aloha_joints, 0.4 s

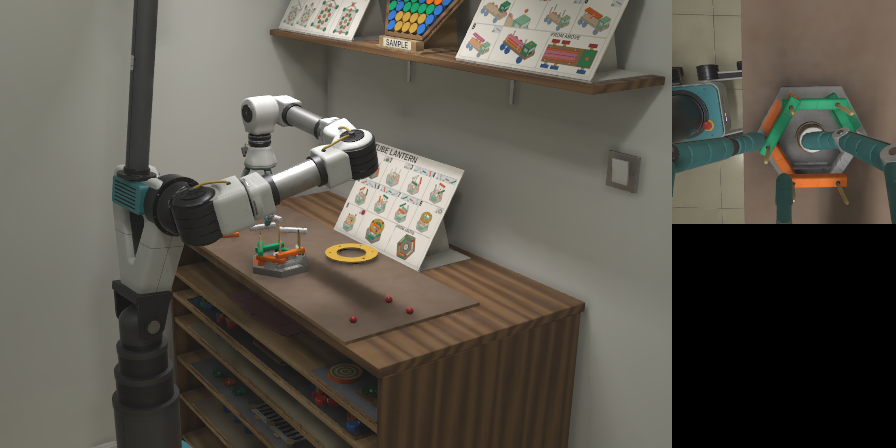R joints 112 19 -84 105 -74 96 -57, 404 57 148, 0 0 -100, 82 -57 0, 37, tips 0 -26 199, 21 12 200, -22 13 200. Torso joints 246. Base. Camera -832 -1754 863, 60 73 -32, 77 -64 0
[1.962, 0.324, -1.468, 1.829, -1.291, 1.683, -0.999, 0.21, 0.000, -0.026, 0.199, 0.021, 0.012, 0.200, -0.022, 0.013, 0.200, 0.246, 0.000, 0.000, 0.000]

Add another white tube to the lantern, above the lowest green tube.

[1.964, 0.310, -1.471, 1.820, -1.291, 1.685, -0.996, 0.21, 0.000, -0.026, 0.199, 0.022, 0.013, 0.200, -0.022, 0.012, 0.200, 0.246, 0.000, 0.011, 0.000]
